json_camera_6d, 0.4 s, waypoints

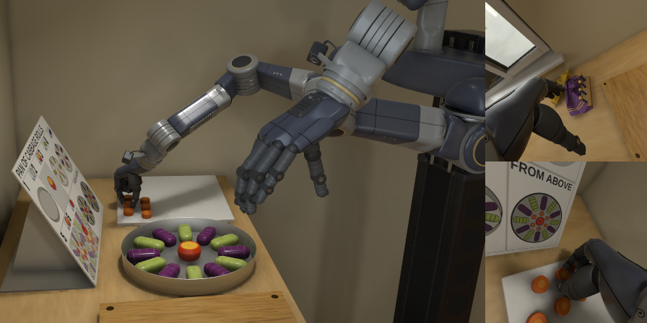R -313 110 1627, -5 94 32, -82 -23 52, 10, tips 15 30 124, 15 65 125, 7 44 71, -10 40 63, -21 39 57. L 53 42 780, -5 95 32, 91 -9 41, 96, tips 15 12 123, 21 -106 124, 4 -106 125, -13 -107 122, -28 -104 102. Base. Camera 675, 5 -95 -32
{"right": {"position": [-0.313, 0.110, 1.627], "rotation": [-0.568, 0.237, -0.788, -0.821, -0.226, 0.524], "gripper": 0.010, "thumb": [0.015, 0.030, 0.124], "index": [0.015, 0.065, 0.125], "middle": [0.007, 0.044, 0.071], "ring": [-0.010, 0.040, 0.063], "little": [-0.021, 0.039, 0.057]}, "left": {"position": [0.053, 0.042, 0.780], "rotation": [-0.417, -0.313, 0.853, 0.908, -0.090, 0.410], "gripper": 0.096, "thumb": [0.015, 0.012, 0.123], "index": [0.021, -0.106, 0.124], "middle": [0.004, -0.106, 0.125], "ring": [-0.013, -0.107, 0.122], "little": [-0.028, -0.104, 0.102]}, "base": [0.000, 0.000, 0.000]}

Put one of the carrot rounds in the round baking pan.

{"right": {"position": [-0.307, 0.077, 1.611], "rotation": [-0.568, 0.237, -0.788, -0.821, -0.226, 0.524], "gripper": 0.000, "thumb": [0.016, 0.040, 0.122], "index": [0.017, 0.055, 0.123], "middle": [0.007, 0.044, 0.066], "ring": [-0.010, 0.040, 0.058], "little": [-0.021, 0.040, 0.053]}, "left": {"position": [0.054, 0.042, 0.780], "rotation": [-0.417, -0.314, 0.853, 0.908, -0.089, 0.410], "gripper": 0.096, "thumb": [0.015, 0.012, 0.123], "index": [0.021, -0.106, 0.124], "middle": [0.004, -0.106, 0.125], "ring": [-0.013, -0.107, 0.122], "little": [-0.028, -0.104, 0.102]}, "base": [0.000, 0.000, 0.000]}
